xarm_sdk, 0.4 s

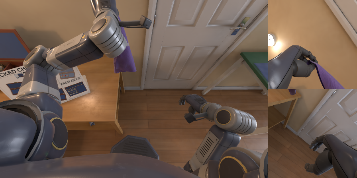R 327 -214 968, 0 0 -100, 97 26 0, 46, tips 14 16 124, 24 77 125, 7 77 125, -10 40 66, -21 39 60. L 541 166 1283, 74 21 -64, -59 -27 -76, 0, tips 16 -52 120, 26 -57 126, 4 -46 121, -10 -43 56, -22 -41 51. Base. Head 9 59. Camera 100 11 1476, 51 8 -86, 16 -99 0
right.set_servo_cartesian([327.4, -214.5, 968.5, 180.0, 0.0, 104.9])
right.set_gripper_position(405)
right.move_thumb(14.4, 16.5, 124.4)
right.move_index(23.9, 77.0, 125.4)
right.move_middle(6.6, 77.4, 125.4)
right.move_ring(-9.7, 40.1, 65.9)
right.move_little(-21.0, 39.1, 59.7)
left.set_servo_cartesian([541.4, 166.0, 1282.8, -130.1, -4.2, -70.3])
left.set_gripper_position(0)
left.move_thumb(16.3, -52.2, 119.9)
left.move_index(25.9, -57.3, 125.8)
left.move_middle(3.7, -46.3, 121.2)
left.move_ring(-10.1, -43.1, 55.9)
left.move_little(-21.7, -41.5, 51.3)
base.move(0.0, 0.0, 0.0)
head.move(9.0, 58.7)

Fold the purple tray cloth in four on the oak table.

right.set_servo_cartesian([327.2, -214.5, 967.9, 180.0, 0.0, 104.9])
right.set_gripper_position(408)
right.move_thumb(14.6, 17.0, 124.5)
right.move_index(23.9, 76.3, 125.4)
right.move_middle(6.6, 77.5, 125.3)
right.move_ring(-9.7, 40.0, 65.9)
right.move_little(-20.8, 39.1, 59.7)
left.set_servo_cartesian([532.5, 143.7, 1281.5, -130.1, -4.8, -70.3])
left.move_thumb(18.5, -68.7, 110.7)
left.move_index(20.8, -40.5, 118.4)
left.move_middle(4.8, -41.5, 118.3)
left.move_ring(-10.6, -42.7, 56.1)
left.move_little(-21.3, -41.5, 51.4)
